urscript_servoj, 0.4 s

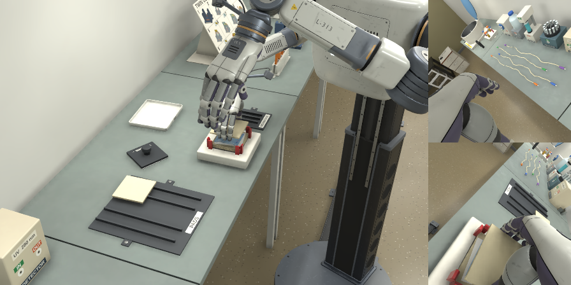R joints -60 13 35 135 64 -53 -46, 194 -347 94, 3 1 -100, 93 36 3, 96, tips 15 -12 123, 21 100 125, 4 100 125, -12 100 122, -28 94 108. L joints 99 10 -69 78 60 -98 60, 625 -15 517, 0 0 -100, -100 0 0, 96, tips 15 12 123, 21 -106 124, 4 -106 125, -13 -107 122, -28 -104 102. Torso joints 856. Base. Camera 1282 550 1051, -60 -54 -58, -66 75 -2
servoj([-1.0558, 0.2278, 0.6148, 2.3520, 1.1104, -0.9219, -0.7961]) # right
rq_move(0) # right
set_thumb([0.015, -0.012, 0.123]) # right
set_index([0.021, 0.100, 0.125]) # right
set_middle([0.004, 0.100, 0.125]) # right
set_ring([-0.012, 0.100, 0.122]) # right
set_little([-0.028, 0.094, 0.108]) # right
servoj([1.7355, 0.1803, -1.2001, 1.3541, 1.0452, -1.7112, 1.0470]) # left
rq_move(0) # left
set_thumb([0.015, 0.012, 0.123]) # left
set_index([0.021, -0.106, 0.124]) # left
set_middle([0.004, -0.106, 0.125]) # left
set_ring([-0.013, -0.107, 0.122]) # left
set_little([-0.028, -0.104, 0.102]) # left
set_torso([0.856])
set_base([0.000, 0.000, 0.0000])

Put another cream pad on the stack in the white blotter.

servoj([-1.0381, 0.2195, 0.5815, 2.3253, 1.0817, -0.9006, -0.8118]) # right
rq_move(39) # right
set_thumb([0.014, -0.002, 0.125]) # right
set_index([0.021, 0.092, 0.126]) # right
set_middle([0.005, 0.097, 0.125]) # right
set_ring([-0.012, 0.097, 0.123]) # right
